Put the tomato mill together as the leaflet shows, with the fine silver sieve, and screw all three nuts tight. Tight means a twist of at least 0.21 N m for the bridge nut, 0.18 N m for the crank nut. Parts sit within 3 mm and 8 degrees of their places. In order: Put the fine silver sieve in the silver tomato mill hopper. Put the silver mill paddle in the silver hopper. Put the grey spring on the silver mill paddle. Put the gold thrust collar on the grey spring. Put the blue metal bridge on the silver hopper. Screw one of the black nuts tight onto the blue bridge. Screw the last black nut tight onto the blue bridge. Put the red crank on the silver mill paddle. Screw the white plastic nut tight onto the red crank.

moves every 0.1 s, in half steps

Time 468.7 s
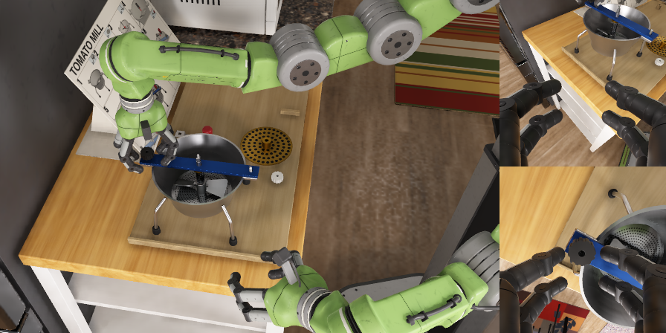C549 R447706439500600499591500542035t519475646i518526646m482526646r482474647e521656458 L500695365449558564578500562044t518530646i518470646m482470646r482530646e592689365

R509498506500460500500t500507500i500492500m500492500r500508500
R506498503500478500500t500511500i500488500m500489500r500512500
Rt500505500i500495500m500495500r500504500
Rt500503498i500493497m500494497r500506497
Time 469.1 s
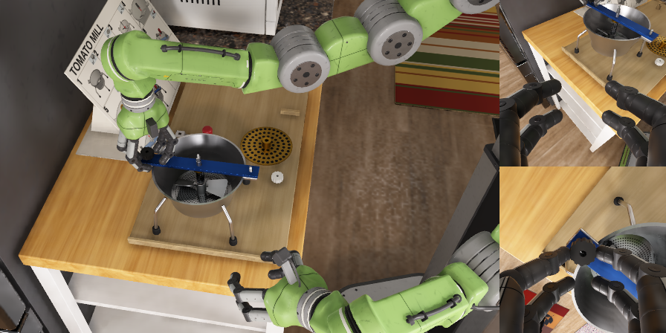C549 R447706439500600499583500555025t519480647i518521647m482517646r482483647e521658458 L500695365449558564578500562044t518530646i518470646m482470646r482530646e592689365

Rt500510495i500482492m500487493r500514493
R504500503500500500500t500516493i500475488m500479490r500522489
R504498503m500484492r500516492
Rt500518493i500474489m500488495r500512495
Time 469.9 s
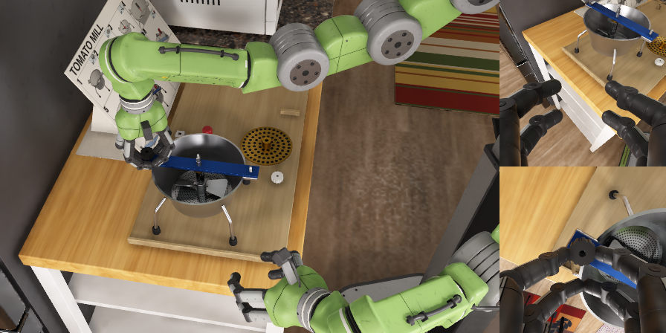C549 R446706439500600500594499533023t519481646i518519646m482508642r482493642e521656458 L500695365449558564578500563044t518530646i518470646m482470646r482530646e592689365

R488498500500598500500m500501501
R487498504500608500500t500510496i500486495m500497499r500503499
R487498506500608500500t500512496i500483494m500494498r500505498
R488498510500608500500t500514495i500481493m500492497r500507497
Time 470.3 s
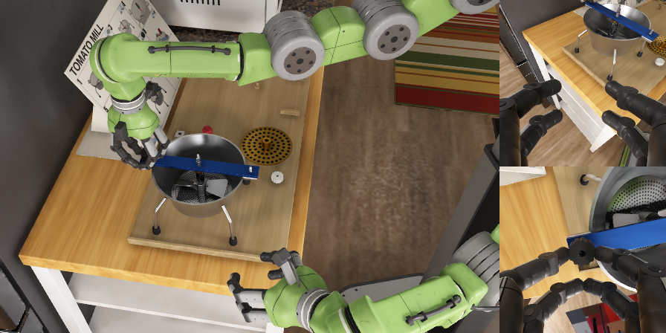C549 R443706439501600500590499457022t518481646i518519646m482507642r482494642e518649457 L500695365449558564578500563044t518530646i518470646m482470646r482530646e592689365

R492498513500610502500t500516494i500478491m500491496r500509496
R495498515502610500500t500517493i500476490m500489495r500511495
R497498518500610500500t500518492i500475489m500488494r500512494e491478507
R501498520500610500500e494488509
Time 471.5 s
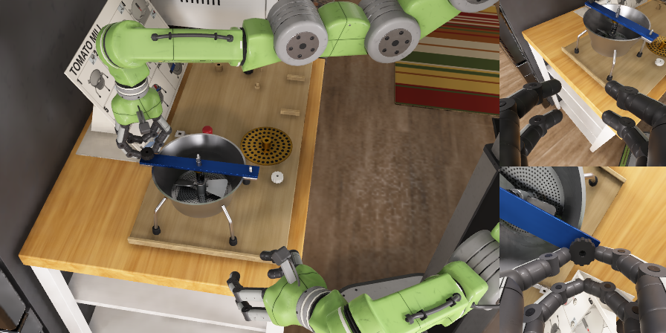C549 R443706448499600500404499473021t518482646i518519646m482506642r482495642e520645462 L500695365449558564578500562044t518530646i518470646m482470646r482530646e592688365

R524498500500608500500e510516500
R523498496500608498500t501517493i499475489e509516497
R522498492500610500500i499474489
R520498489500610500500i499474489e509504495
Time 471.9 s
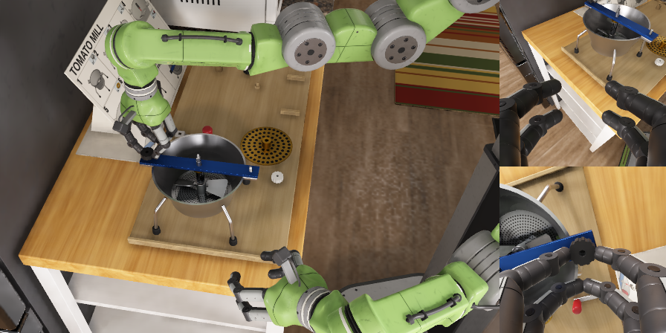C549 R447706448499600500414499551021t518482646i518519646m482506642r482495642e523649462 L500695365449558564578500562044t518530646i518470646m482470646r482530646e592688365

R517498487500610500500i498475489e507500493
R513498484500608500500i498475489e501502492
R511498482500606500500i498475489
R507498485498592500500i498475489e501494494
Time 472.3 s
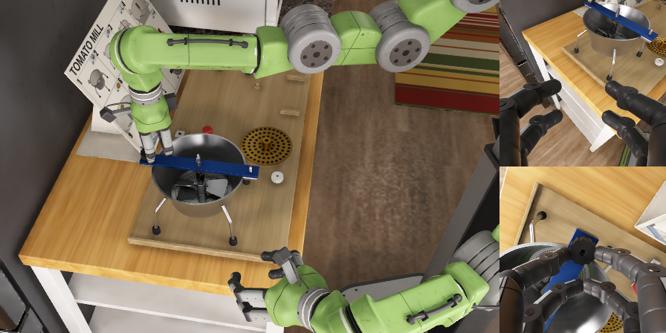C549 R450706445500600501474499597021t518482646i518519646m482506642r482495642e525649461 L500695365449558564578500562044t518530646i518470646m482470646r482530646e592688365

R504498487498574500500t500513495i499480492m500491496r500509496e499498494
R501498492500550500500t500504499i500493498m500497499r500503499e499498496
R501498494500532500500t500499500i500501500m500501500r500499500e497496495
R502498498500516500500t500499500i500501500m500501500r500499500
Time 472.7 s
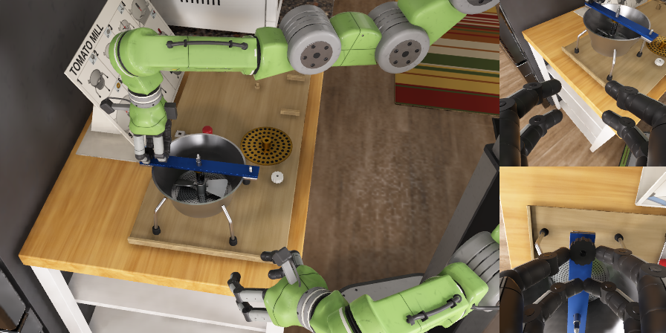C549 R450706443500600500508500600025t518480646i518521647m482507643r482493642e525648460 L500695365449558564578500562044t518530646i518470646m482470646r482530646e592689365

R502498500500502500500t500498500i500501500m500502500r500498500
R503500505500484500500t500498500i500501500m500502500r500498500
R503500507500464500500t500494500i500505500m500508501r500492501
R502498513500432500500i500506499m500513502r500486502
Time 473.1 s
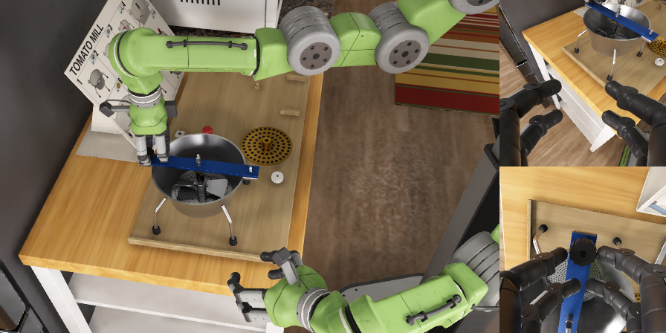C549 R450706444500600500490500599032t518476646i518524647m482512643r482488643e525649460 L500695365449558564578500562044t518530646i518470646m482470646r482530646e592689365

R499496516500404500500t500497500i500504500m500513503r500486503
R497498518500390500500i500501500m500510502r500490502
R491498517498388500500m500506502r500494502
R489498514498388500500
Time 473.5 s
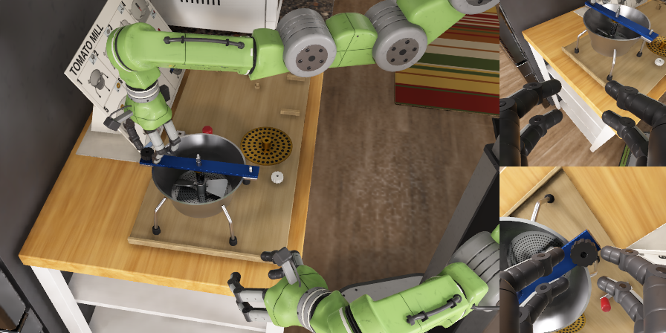C549 R448706447500600500422500562037t518474646i518526646m482524646r482476646e524651462 L500695365449558564578500563044t518530646i518470646m482470646r482530646e592689365

R488498510500388502500m500502501r500498501
R487498506500388502500
R485498504500388500500
R486496500500386500500
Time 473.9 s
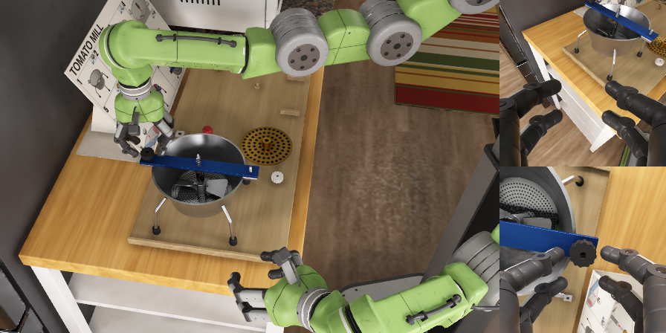C549 R445706448500600500400500495036t518474646i518526646m482525647r482475647e521651462 L500695365449558564578500563044t518530646i518470646m482470646r482530646e592689365

R489498496500386500500
R489498492500388500500
R490498488500388500500
R494496487498386502500
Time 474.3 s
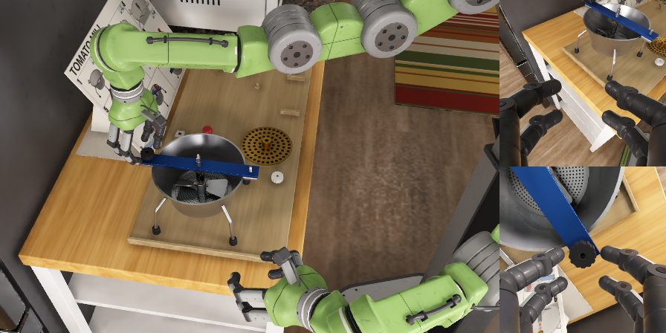C549 R441706446501600500445500417036t518474646i518526646m482525647r482475647e517649461 L500695365449558564578500563044t518530646i518470646m482470646r482530646e592689365

R496496485498386502500
R500498486500388502500
R505498485500388500500
R509498485500388500500
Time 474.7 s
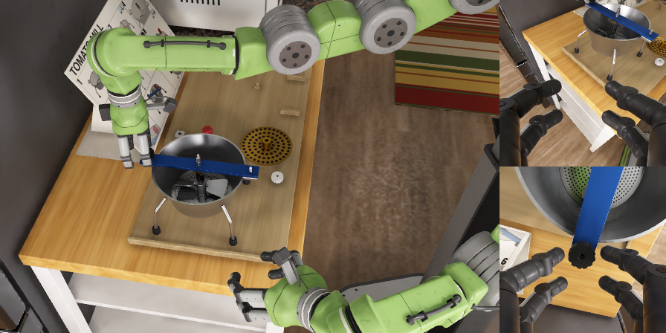C549 R441706442501600500525500403036t518474646i518526646m482525647r482475647e516648459 L500695365449558564578500563044t518530646i518470646m482470646r482530646e592689365

R511496486500388502500
R515498486500386500500
R516498489500388500500
R517498493500388500500
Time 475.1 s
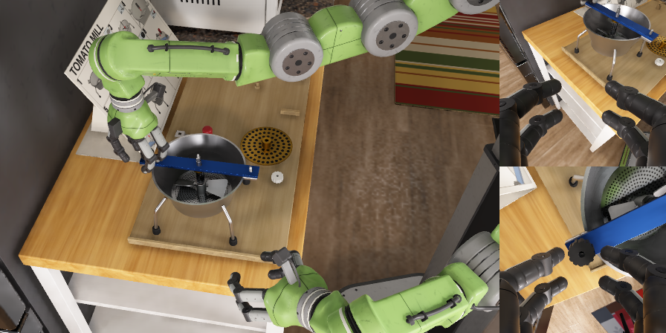C549 R443706439500600500588500453036t518474646i518526646m482525647r482475647e517650458 L500695365449558564578500562044t518530646i518470646m482470646r482530646e592689365

R521500498500386500500
R522498500500386500500
R522498502500392500500
R518500503500412500500
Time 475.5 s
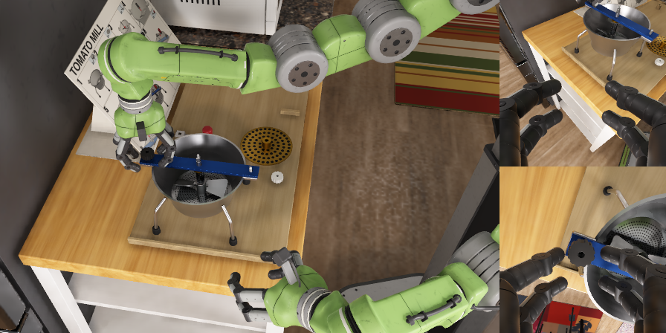C549 R446706439500600500595500531036t518474646i518526646m482525647r482475647e520657457 L500695365449558564578500562044t518530646i518470646m482470646r482530646e592689365

R513498504500434500500t500502500i500498500m500497500r500503500
R510498504500458498500t500507500i500492500m500491500r500508500
R506498503500478498500t500511500i500488500m500488500r500512500
Rt500510500i500489500m500495500r500505500
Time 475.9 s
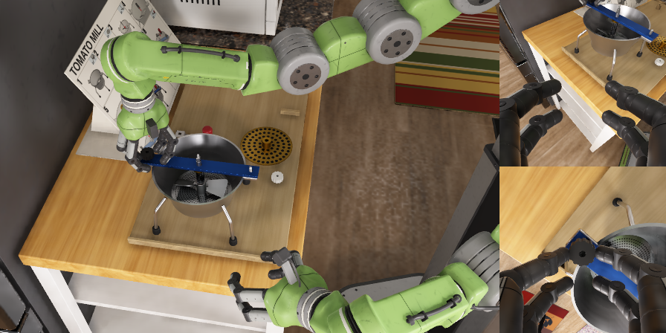C549 R447706439500600501583499555024t518480647i518520647m482517647r482483647e521658458 L500695365449558564578500562044t518530646i518470646m482470646r482530646e592689365

R506498503500498500500t500498500i500501500m500495500r500505500
R506500503t500504498i500492497m500494498r500505498
Rt500512495i500482493m500484493r500515494
Rt500520493i500474489m500478489r500522489
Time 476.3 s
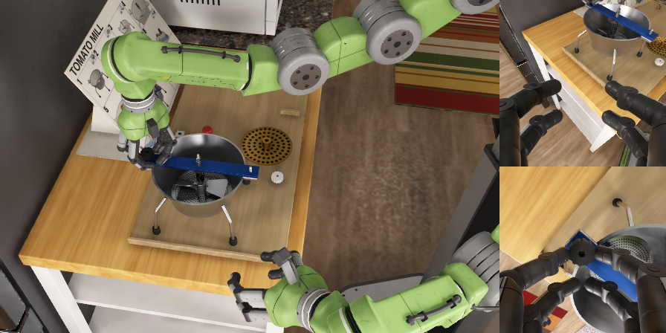C549 R448706440500600501583499556022t518480646i518519647m482506643r482493643e521659458 L500695365449558564578500562044t518530646i518470646m482470646r482530646e592689365

Rt500520492i500473488m500481490r500519490
Rt500520492i500473488
hold
R506498503
hold
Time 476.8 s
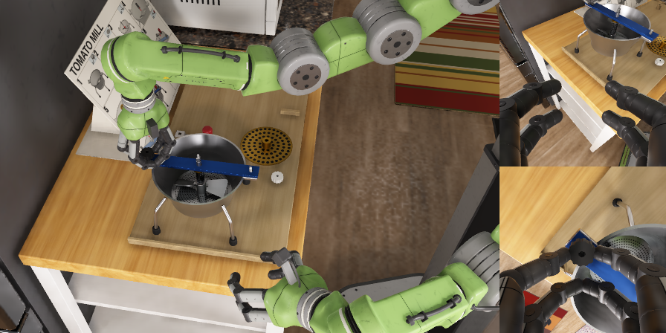C549 R448706440500600501583499556021t518481646i518518647m482505642r482494643e521659458 L500695365449558564578500562044t518530646i518470646m482470646r482530646e592689365

R506498503
hold
hold
R502498500498524500500
R498498500500550502500
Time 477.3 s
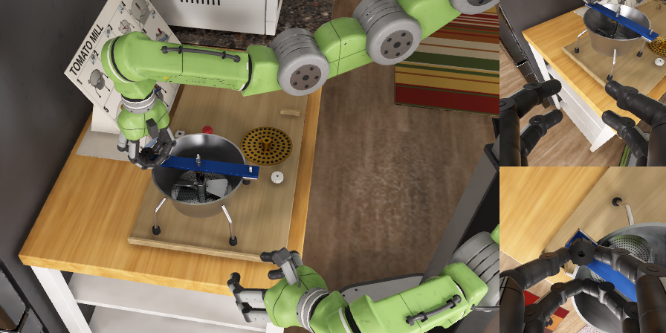C549 R447706439500600500586500551021t518481647i518518646m482505642r482494643e521659458 L500695365449558564578500562044t518530646i518470646m482470646r482530646e592689365

R494498501500578502500
R490498500500600500500
R489498504500610500500
R489498506500612502500
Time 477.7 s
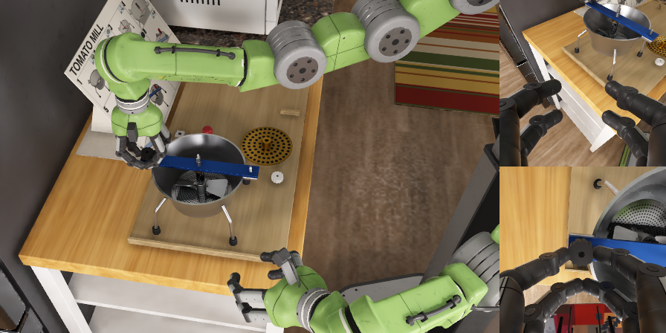C549 R444706439500600500599500487021t518481647i518518646m482505642r482494643e519654457 L500695365449558564578500563044t518530646i518470646m482470646r482530646e592689365

R490498510500612502500
R492498513500612500500
R495498515500612500500
R497498518500612500500
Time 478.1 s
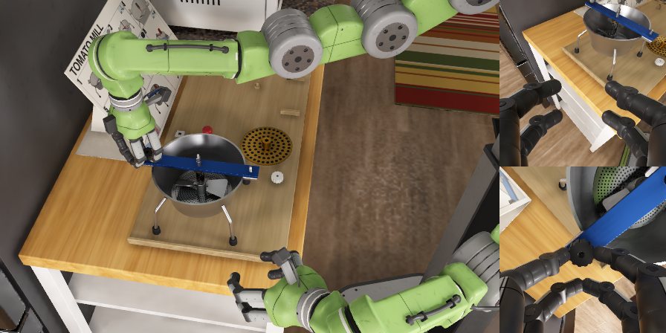C549 R441706441500600500559500419021t518481647i518518646m482505642r482494643e517648458 L500695365449558564578500562044t518530646i518470646m482470646r482530646e592689365

R501498518500612500500
R505498519500612500500
R509498520500612500500
R511498518500612500500
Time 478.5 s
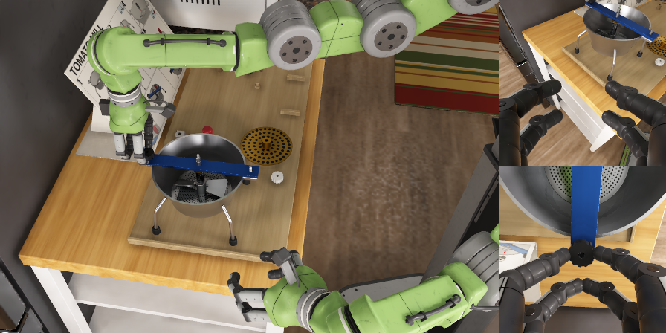C549 R440706444500600500482500402021t517481647i518518646m482505642r482494643e517645460 L500695365449558564578500562044t518530646i518470646m482470646r482530646e592689365

R515498517500612500500
R518498515500612500500
R520498512500612500500
R523498510500612500500
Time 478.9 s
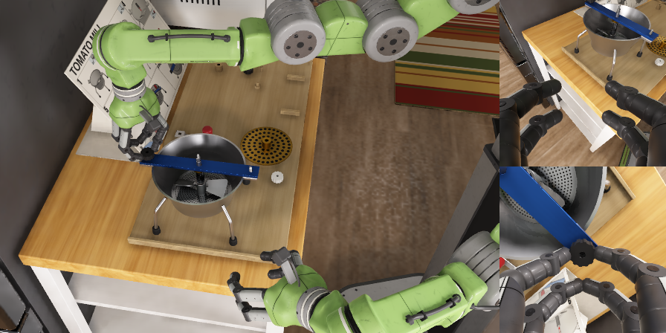C549 R442706447500600500416500446021t517482647i518519647m482505642r482494643e519644462 L500695365449558564578500562044t518530646i518470646m482470646r482530646e592689365

R523498506500612498500
R524498502500612498500
R523498498500610500500
R521498496500610500500t501519492i499472488
